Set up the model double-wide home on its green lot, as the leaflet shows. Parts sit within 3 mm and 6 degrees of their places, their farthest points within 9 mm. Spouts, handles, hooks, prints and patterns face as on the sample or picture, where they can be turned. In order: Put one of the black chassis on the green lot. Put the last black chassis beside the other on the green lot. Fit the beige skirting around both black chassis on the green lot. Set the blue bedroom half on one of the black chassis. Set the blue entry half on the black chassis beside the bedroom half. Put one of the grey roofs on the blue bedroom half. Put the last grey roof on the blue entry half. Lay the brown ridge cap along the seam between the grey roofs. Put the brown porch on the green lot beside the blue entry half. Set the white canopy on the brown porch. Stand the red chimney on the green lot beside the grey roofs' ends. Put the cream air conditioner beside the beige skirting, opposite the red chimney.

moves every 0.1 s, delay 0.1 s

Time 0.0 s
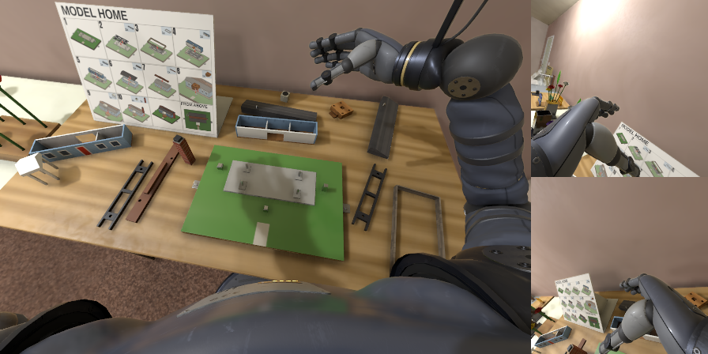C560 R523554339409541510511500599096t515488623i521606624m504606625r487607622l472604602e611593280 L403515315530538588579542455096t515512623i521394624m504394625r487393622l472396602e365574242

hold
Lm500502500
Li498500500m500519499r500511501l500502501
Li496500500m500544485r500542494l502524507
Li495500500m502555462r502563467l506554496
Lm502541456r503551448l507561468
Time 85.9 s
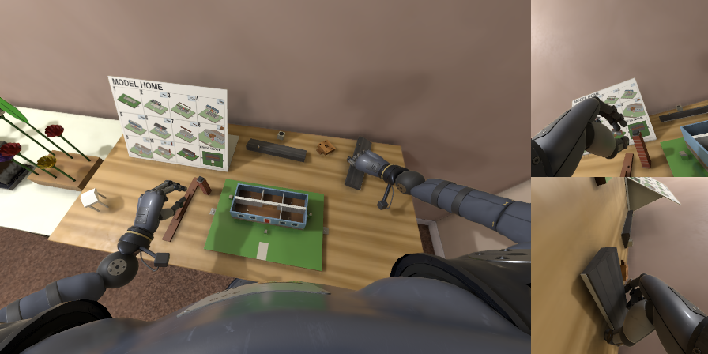C560 R593665360522570568410487542044t514506624i515587626m506544574r490540566l479539560e626582262 L438631309534567566509567426015t515468625i524438626m506438626r490460566l479461559e369584210

Rt501504500i500496500
Rt501504500i500496500
Rt501504500i500496500
Rt500504500i499496500
Rt500504500i499500500
Rt500503500i500497500
R500500500t501509499i501490499m500500497r500500497l500500498
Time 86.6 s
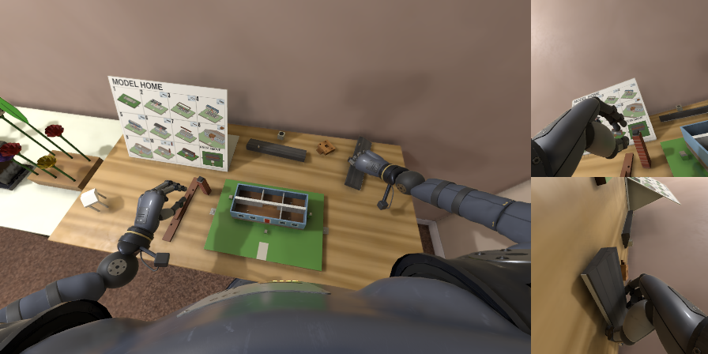C560 R593665360522570568410487542036t515511624i515583626m506544574r490540566l479539560e626582262 L438631309534567566509567426015t515468625i524438626m506438626r490460566l479461559e370584210

Rt501515499i502483498l500500497
Rt501516498i502482497m500500497r500500497
Rt501518498i501481497m500500497r500500497l501500497
Rm500500497r500500497
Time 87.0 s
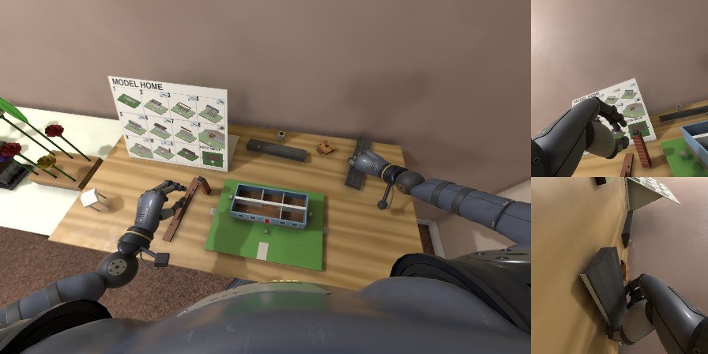C560 R593665360522570568410487542034t515512624i515580625m506544571r490540563l479539557e626582262 L438631309534567566509567426015t515468625i524438626m506438626r490460566l479461559e370584210

Rm500500497r500500497l501501498
Ri502482498m500500497r500500497l500500498
hold
Rm500500497r500501497l500500498
R501500500
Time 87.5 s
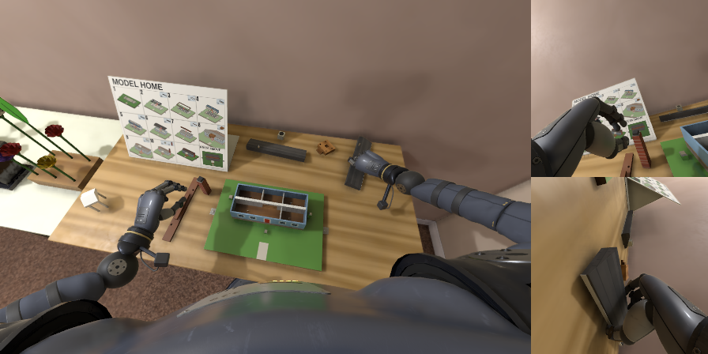C560 R593665360522570568410487542034t514512624i515580625m506544567r490540559l479539554e626582262 L438631309534567566509567426015t515468625i524438626m506438626r490460566l479461559e370584210

Rm500500497l500501498
hold
Rm500501498r499501499l500501499
hold
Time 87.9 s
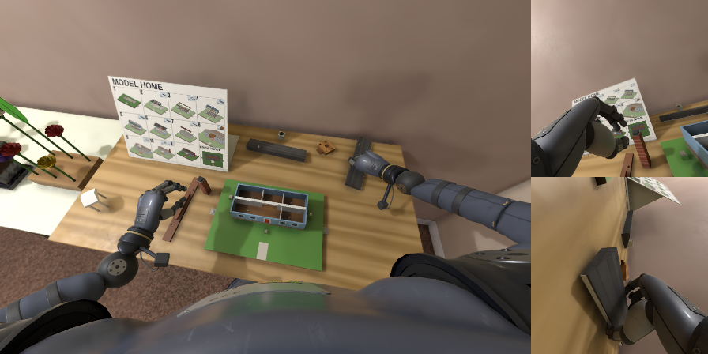C560 R593665360522570568410487542034t514512624i515580625m506544563r490541557l478540551e626582262 L438631309534567566509567426015t515468625i524438626m506438626r490460566l479461559e370584210

R501499500
R501494500r500502499l500501500
R500489500
R499485500
R499486499
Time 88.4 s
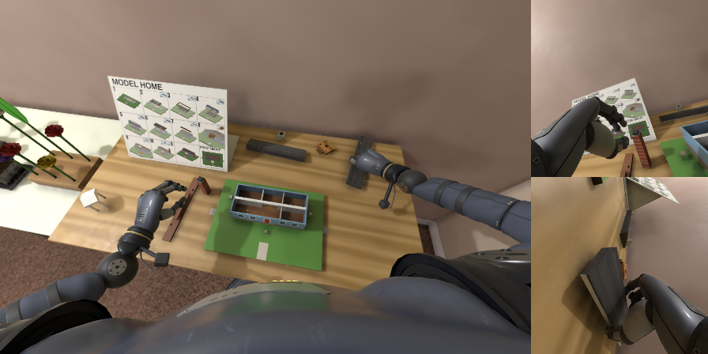C560 R593663360522570568410487542035t515512624i515580626m506545562r490543556l478542551e627581261 L438631309534567566509567426015t515468625i524438626m506438626r490460566l479461559e369584210

R499490499
hold
R500500500
hold
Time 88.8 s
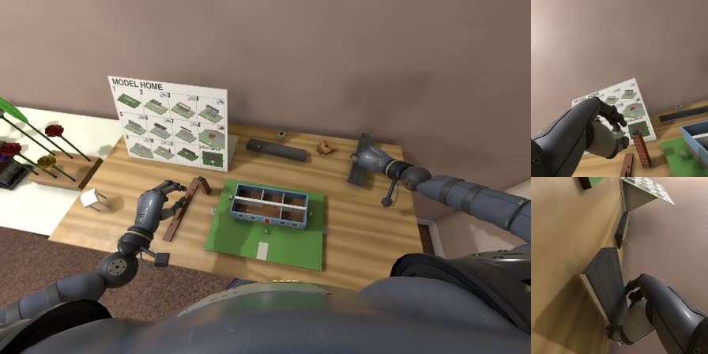C560 R593659360522570568410487542035t515512624i515580626m506545562r490543556l478542551e628579260 L438631309534567566509567426015t515468625i524438626m506438626r490460566l479461559e370584210

hold
R492496496500499500500
R483492493500497500500
R472488488500494500500
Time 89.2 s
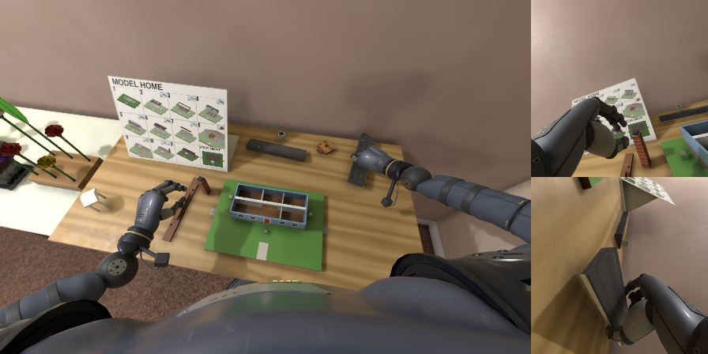C560 R592658359521570568410487542035t515512624i515580626m506545562r490543556l478542551e628579259 L438631309534567566509567426015t515468625i524438626m506438626r490460566l479461559e369584210

R463485485500491499500
R458483482499489499500e499506490
R455482482499487499500e501497500
R454482483499486499500e503490509
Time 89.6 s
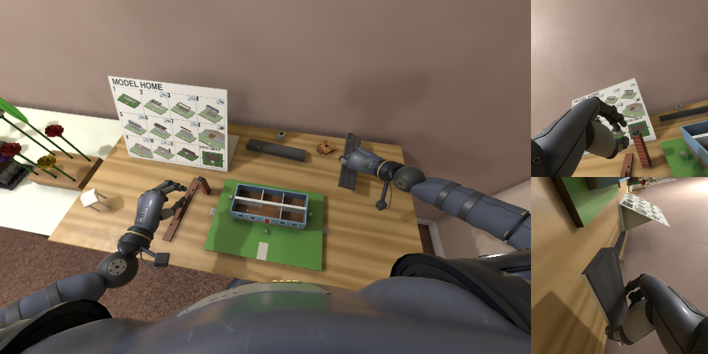C560 R576652353513571569405488530035t515512624i515580626m506545562r490543556l478542551e628582254 L438631309534567566509567426015t515468625i524438626m506438626r490460566l479461559e369584210

R454483482499485499500 L500500500
R455484482499483499500
R455485481498481499500
R456486481498480500500
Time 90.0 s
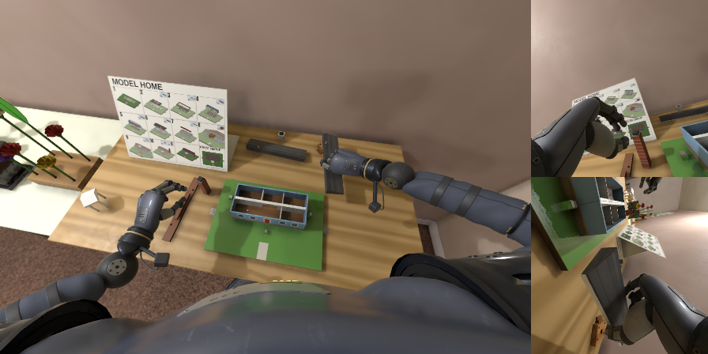C560 R555645346498571570401491507035t515512624i515580626m506545562r490543556l478542551e629578259 L438631309534567566509567426015t515468625i524438626m506438626r490460566l479461559e369584210

R458488481499478500500
R460491481499476501500
R463493481499474502500
R469496482500473502500
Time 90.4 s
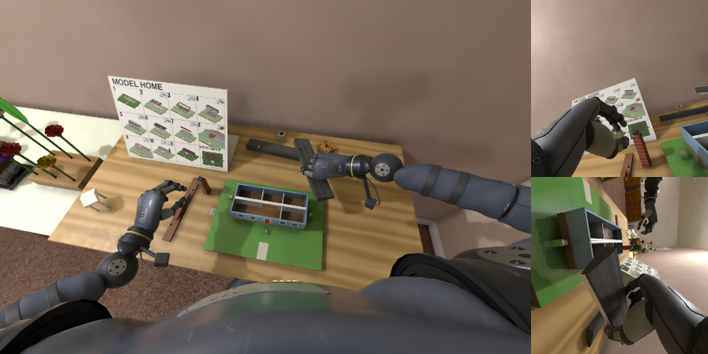C560 R536640337476573564404491475035t515512624i515580626m506545562r490543556l478542551e627578267 L438631309534567566509567426015t515468625i524438626m506438626r490460566l479461559e370584210

R474499484500473502500
R477500486500473502500
R479500487501474502500
R481502487501474501500
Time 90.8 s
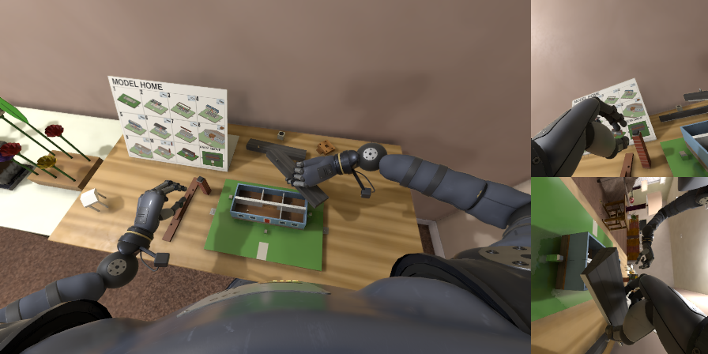C560 R523639329450572549422488438035t515512624i515580626m506545562r490543556l478542551e620586272 L438631309534567566509567426015t515468625i524438626m506438626r490460566l479461559e369584210

R481503488500473501500
R481504489500474501500
R482505489501475500500
R483506490501478500500
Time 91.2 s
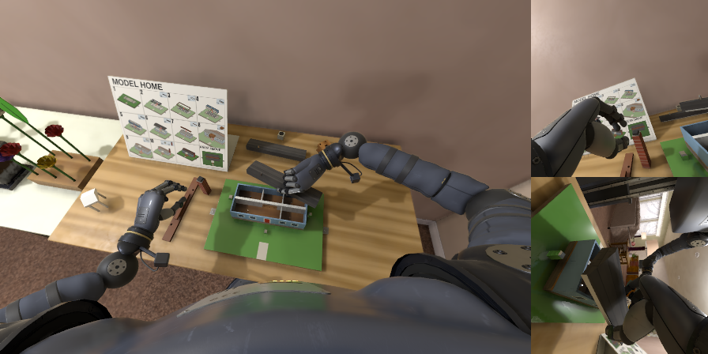C560 R513640323433570526453488412035t515512624i515580626m506545562r490543556l478542551e610593281 L438631309534567566509567426015t515468625i524438626m506438626r490460566l479461559e369584210

R485506491500483500500
R488506493500488500500
R491505495500492499500
R495502497500496499500
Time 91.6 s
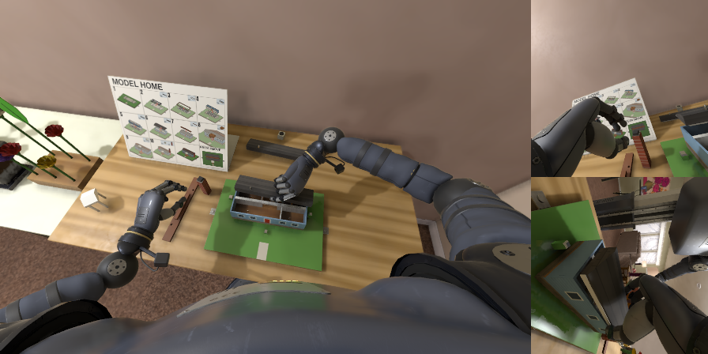C560 R507643318428569507479488403035t515512624i515580626m506545562r490543556l478542551e601597289 L438631309534567566509567426015t515468625i524438626m506438626r490460566l479461559e370584210

hold
hold
hold
R500500500
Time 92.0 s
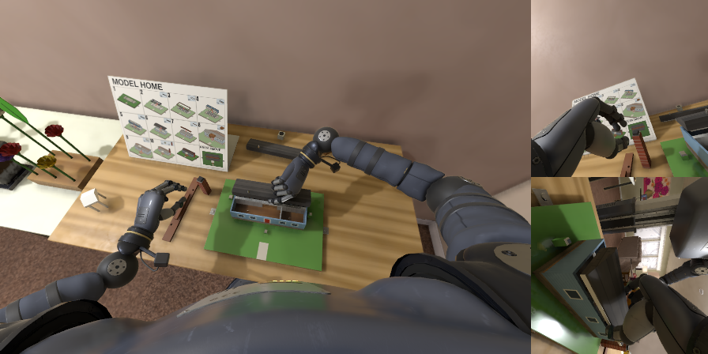C560 R505643318429570505483489402035t515512624i515580626m506545562r490543556l478542551e599597290 L438631309534567566509567426015t515468625i524438626m506438626r490460566l479461559e369584210

hold
hold
Rt500519497
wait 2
R500504500
R500508500
